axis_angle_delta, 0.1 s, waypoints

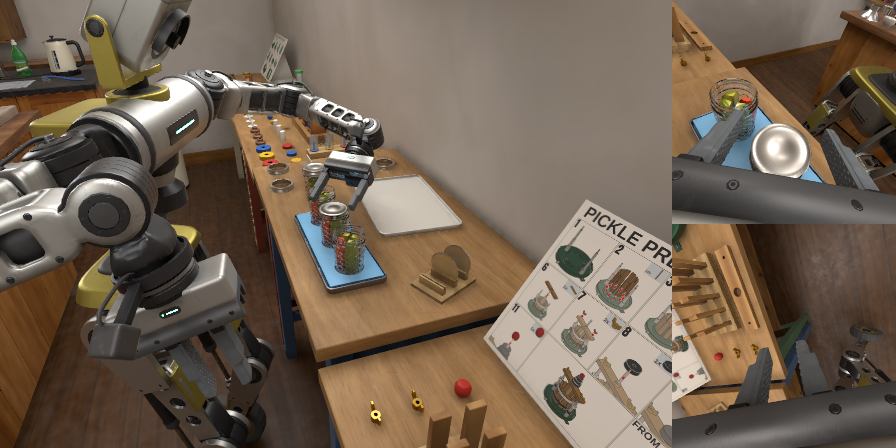R 316 -420 1062, 29 0 -96, -91 -31 -28, 28. L 354 126 988, -33 -84 -43, -93 37 -1, 85. Base. Camera 478 -705 1413, -12 86 -50, 99 12 -3

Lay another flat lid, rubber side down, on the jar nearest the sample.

right position: -0.1 -0.1 0.0; rotation: -0.01 1.00 0.07 0.5
left position: 3.6 -1.7 2.5; rotation: 0.74 -0.67 0.00 15.8
base: 0.0 0.0 0.0
